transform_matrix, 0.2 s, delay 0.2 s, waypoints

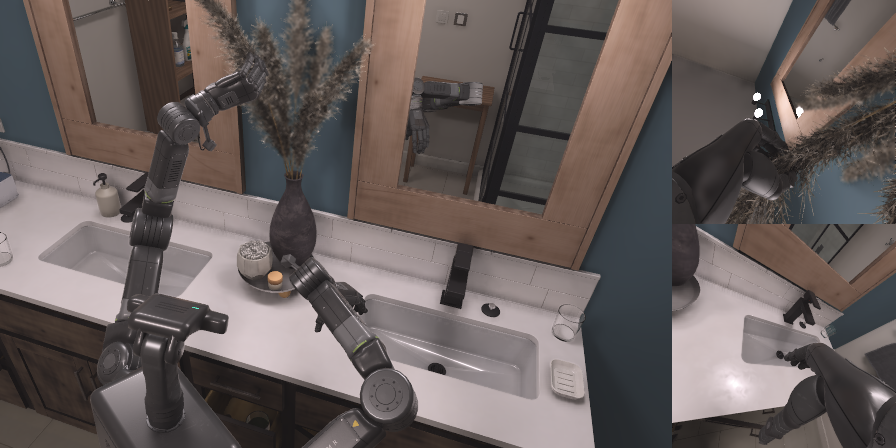R 485 36 259, 0 0 -100, 100 0 0, 96, tips 15 -12 123, 21 106 124, 4 106 125, -13 107 122, -28 104 102. L 506 388 781, 76 51 41, -49 86 -15, 18, tips 15 -28 124, 21 -61 126, 4 -60 126, -12 -58 122, -28 -57 109. Camera -159 -585 1182, 57 57 -58, 73 -68 6
right matrix: 0.001 1.000 -0.002 0.485 1.000 -0.001 -0.002 0.036 -0.002 -0.002 -1.000 0.259; gripper: 0.096; thumb: 0.015 -0.012 0.123; index: 0.021 0.106 0.124; middle: 0.004 0.106 0.125; ring: -0.013 0.107 0.122; little: -0.028 0.104 0.102
left matrix: 0.427 -0.494 0.757 0.506 0.092 0.857 0.507 0.388 -0.899 -0.147 0.412 0.781; gripper: 0.018; thumb: 0.015 -0.028 0.124; index: 0.021 -0.061 0.126; middle: 0.004 -0.060 0.126; ring: -0.012 -0.058 0.122; little: -0.028 -0.057 0.109

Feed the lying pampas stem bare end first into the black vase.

right matrix: 0.000 1.000 -0.001 0.485 1.000 0.000 -0.001 0.035 -0.001 -0.001 -1.000 0.259
left matrix: 0.399 -0.682 0.612 0.548 0.087 0.693 0.716 0.405 -0.913 -0.233 0.336 0.729; gripper: 0.004; thumb: 0.014 -0.040 0.121; index: 0.021 -0.056 0.123; middle: 0.004 -0.057 0.124; ring: -0.012 -0.055 0.121; little: -0.028 -0.058 0.109
